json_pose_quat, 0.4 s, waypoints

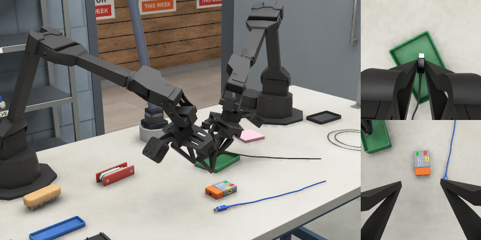R 429 -113 95, -4 40 -92, 100 7 -2, 66. L 280 41 34, -7 -29 -96, -97 23 0, 11. Camera 1316 -725 594, -80 50 -33, 54 84 -2
{"right": {"position": [0.429, -0.113, 0.095], "rotation": [0.155, -0.670, -0.713, -0.135], "gripper": 0.066}, "left": {"position": [0.280, 0.041, 0.034], "rotation": [0.115, 0.612, -0.777, 0.093], "gripper": 0.011}}

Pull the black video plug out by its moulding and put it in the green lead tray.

{"left": {"position": [0.278, 0.040, 0.017], "rotation": [0.116, 0.610, -0.777, 0.100], "gripper": 0.001}}
